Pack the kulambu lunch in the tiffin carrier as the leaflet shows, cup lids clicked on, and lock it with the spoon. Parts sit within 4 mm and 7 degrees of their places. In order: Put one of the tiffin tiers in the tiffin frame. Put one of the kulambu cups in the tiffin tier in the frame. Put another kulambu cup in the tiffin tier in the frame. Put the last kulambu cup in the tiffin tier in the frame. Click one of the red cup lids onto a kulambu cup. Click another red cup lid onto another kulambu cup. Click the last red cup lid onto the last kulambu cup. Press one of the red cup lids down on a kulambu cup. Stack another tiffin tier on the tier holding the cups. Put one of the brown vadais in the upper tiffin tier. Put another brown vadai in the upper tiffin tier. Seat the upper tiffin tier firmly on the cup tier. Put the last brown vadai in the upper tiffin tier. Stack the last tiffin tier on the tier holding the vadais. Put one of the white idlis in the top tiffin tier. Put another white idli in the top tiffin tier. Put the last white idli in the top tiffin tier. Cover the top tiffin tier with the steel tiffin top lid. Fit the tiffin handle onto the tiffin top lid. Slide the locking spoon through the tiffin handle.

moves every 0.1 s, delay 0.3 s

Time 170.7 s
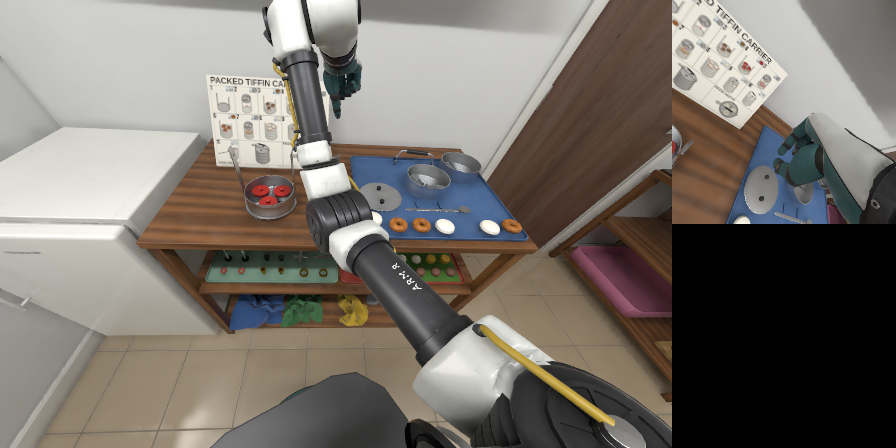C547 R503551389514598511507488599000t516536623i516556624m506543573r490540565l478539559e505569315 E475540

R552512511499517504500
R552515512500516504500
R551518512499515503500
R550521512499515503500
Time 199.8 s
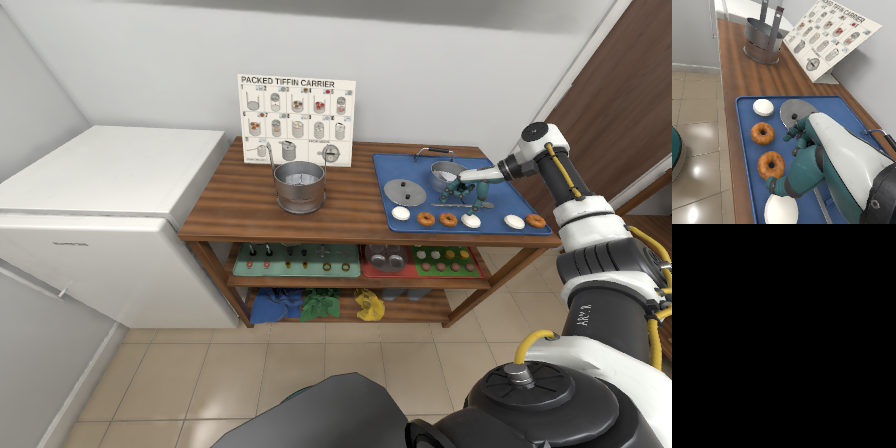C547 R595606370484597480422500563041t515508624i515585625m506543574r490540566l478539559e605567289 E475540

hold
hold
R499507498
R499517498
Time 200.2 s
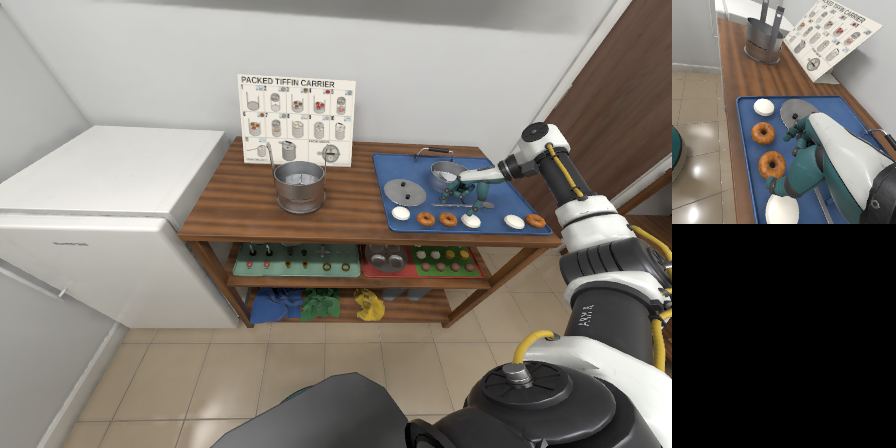C547 R595606369484597480422500563041t515508624i515585625m506543574r490540566l478539559e606567288 E475540

R499521497
R499519497
R499515498
R499513498
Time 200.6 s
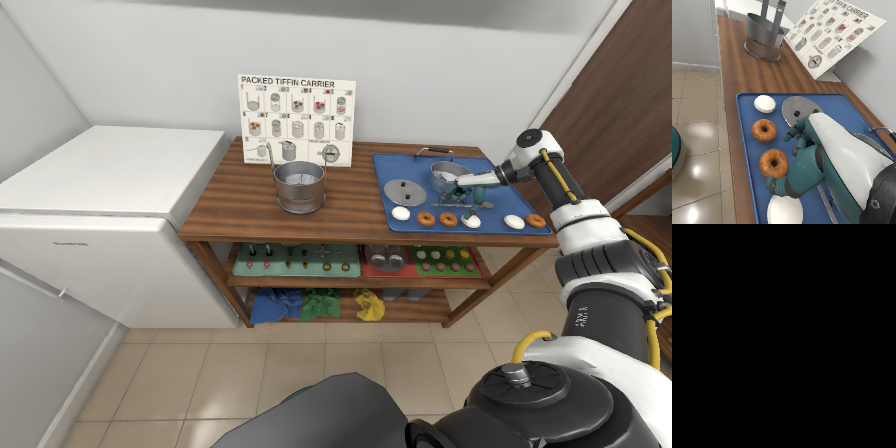C547 R594612369484597480422500563041t515508624i515585625m506543574r490540566l478539559e605568288 E475540

R499509498
R499506497
R499502497
hold
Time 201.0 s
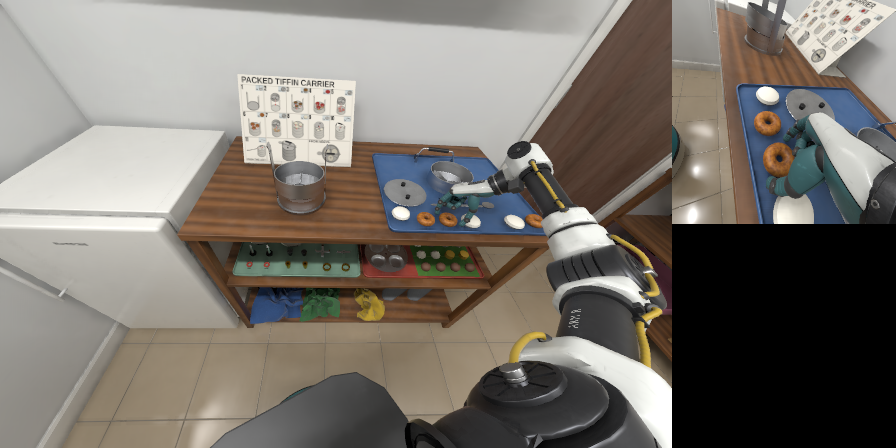C547 R594619369484597480422500563041t515508624i515585625m506543574r490540566l478539559e604572288 E475540

hold
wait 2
R499497499
hold
hold
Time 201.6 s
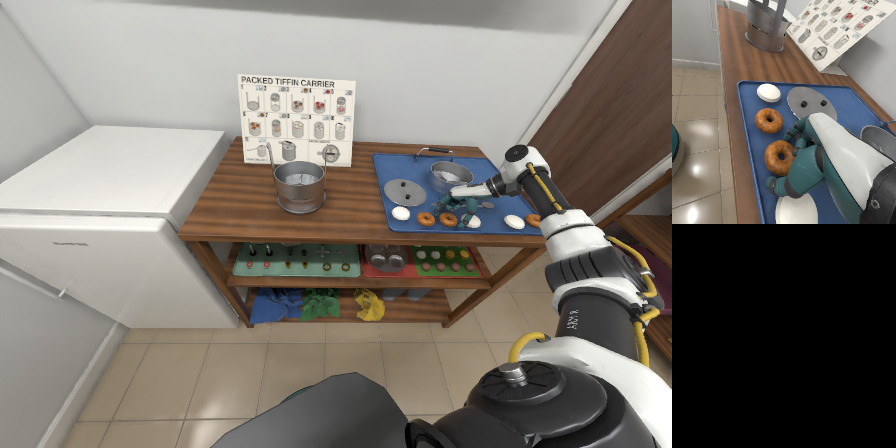C547 R594620369484597480422500563041t515508624i515585625m506543574r490540566l478539559e604573288 E475540

hold
Rt500505500i500495500
hold
Rt500505500
Rt500504500i500495500
Ri500495500
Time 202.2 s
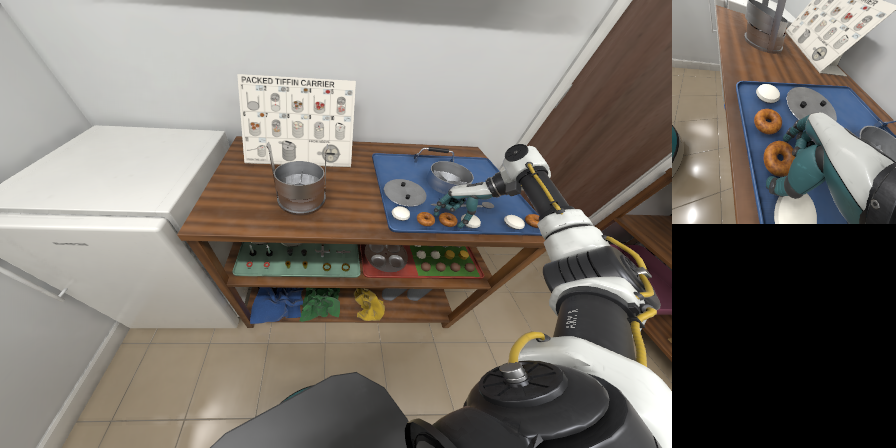C547 R594620370484597480422500563039t515509624i515584625m506543574r490540566l478539559e604573289 E475540

Rt500501500i500498500
Rt501505500i501495500m500500498r500500498l501500498
Rm500500497r500500497
Rt501507499i501494499m500500497l501500497
Rt500507499i500494499m500500497r500500497
Rm500500497r500500497l500500498
Rm500500497l500501498
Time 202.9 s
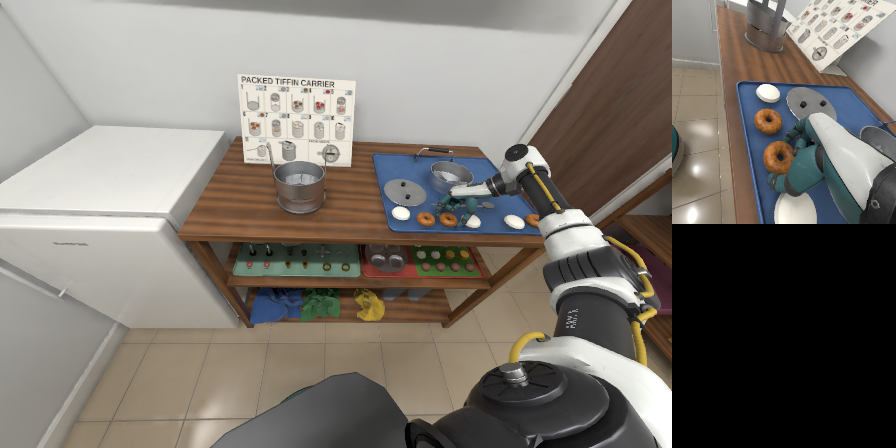C547 R594620370484597480422500563033t515513624i515579626m506543572r490540564l479539558e604573289 E475540

Rt500506500m500500497r500501498
R499492497
R499481497
R491472501500502500500i501494500r499501499l500501499
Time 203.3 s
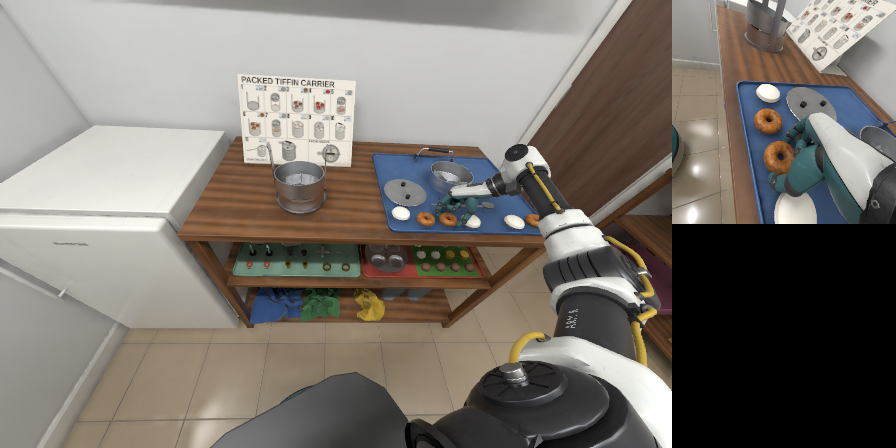C547 R594620370484597480422500563031t515514624i515579625m506544568r490540561l479540555e604573289 E475540

R476467508500505500500
R462467512500508500500
R455467514501510500500
R454469513501512500500
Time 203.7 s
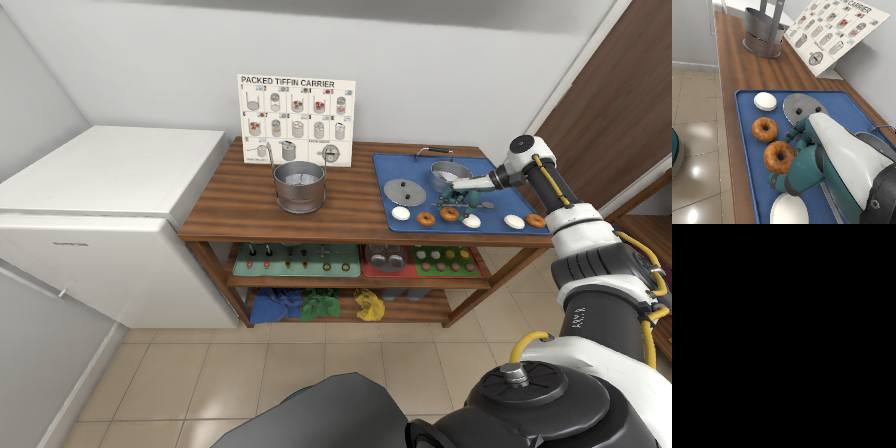C547 R592612371483596480423500564031t515514624i515579625m506544567r490541560l479541554e605570288 E475540

R454469513500513501500
R453469512500514501500
R452470512500514500500
R452471510500515500500
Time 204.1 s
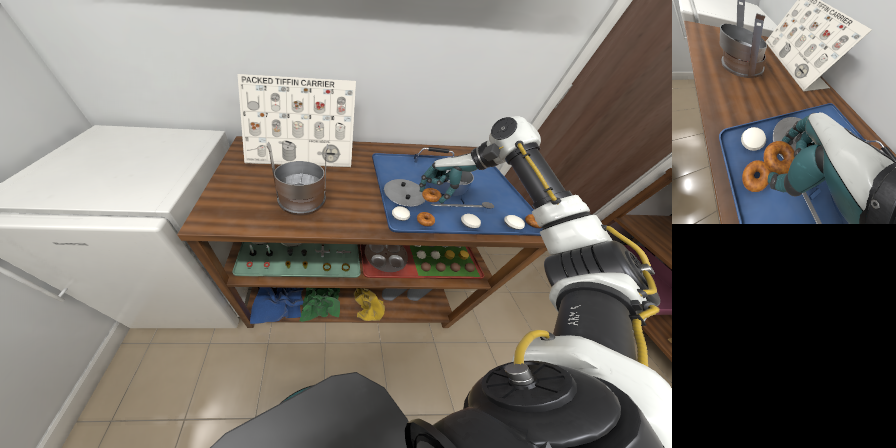C547 R574600377481597483434500575031t515514624i515578626m506544567r490542559l478541554e603571290 E475540

R451472510500516500500
R451473510501517500500
R450473509501517500500
R450473508500517500500
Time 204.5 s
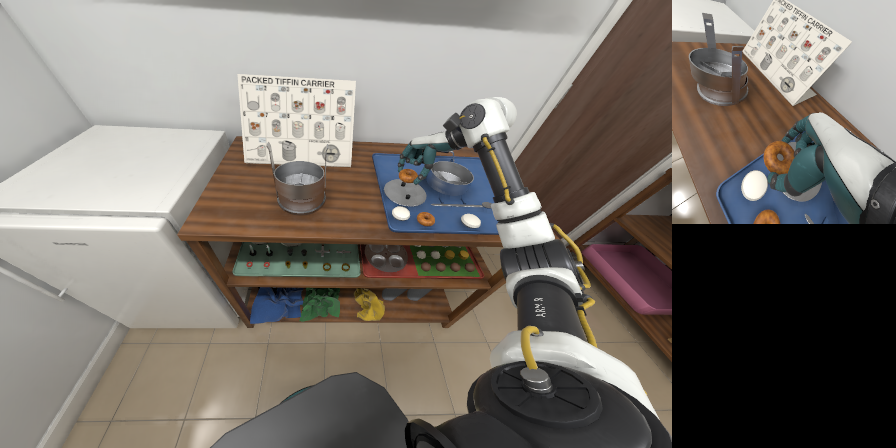C547 R554588383477596487452500587031t515514624i515578626m506544567r490542559l478541554e592580298 E475540

R450474508500517500500
R448476507500517499500
R447478507500517499500
R447480506500517499500
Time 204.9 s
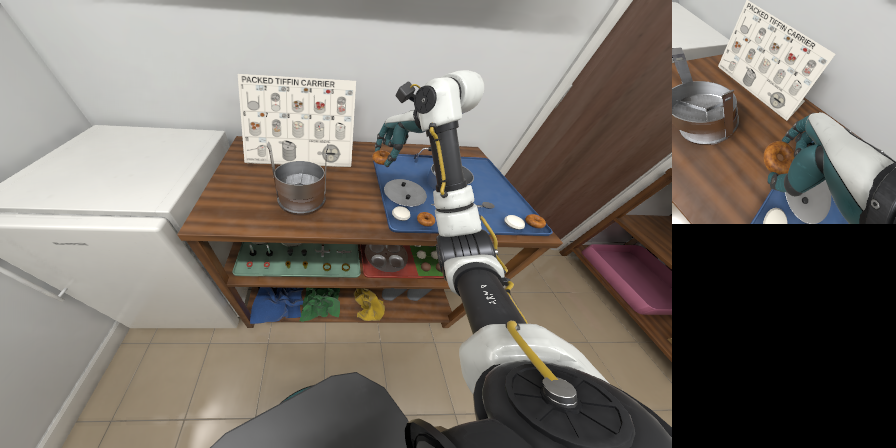C547 R533577387474596494475500597031t515514624i515578626m506544567r490542559l478541554e567588311 E475540

R447482505500517499500
R445485505500517499500
R444489505500516499500
R444496505500515499500
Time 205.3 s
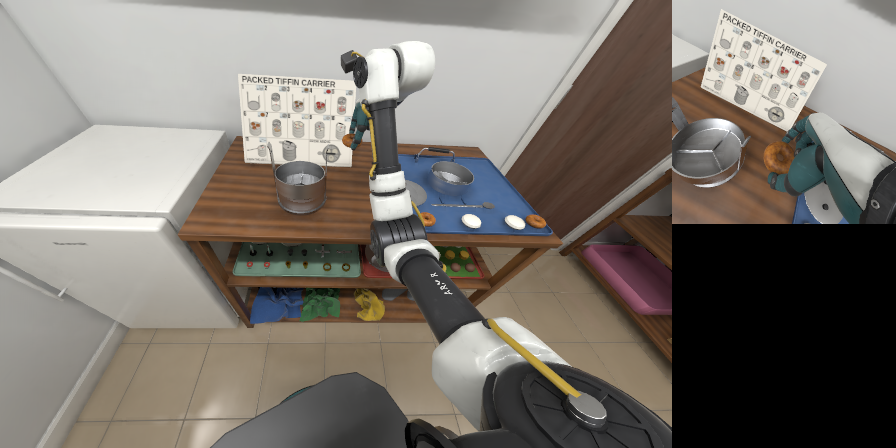C547 R512568391473596500500500600031t515514624i515578626m506544567r490542559l478541554e534585317 E475540

R444504504500514499500
R449516504500513499500
R456529503501512500500
R467539503501511500500
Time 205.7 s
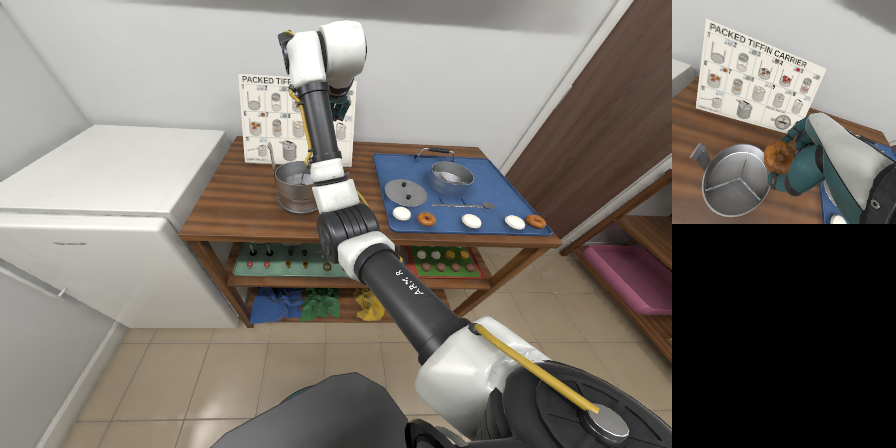C547 R489565394474596505523501597031t515514624i515578626m506544567r490542559l478541554e508577314 E475540

R478543502500509500500
R488538501500507500500
R495531501501505500500
R498518500
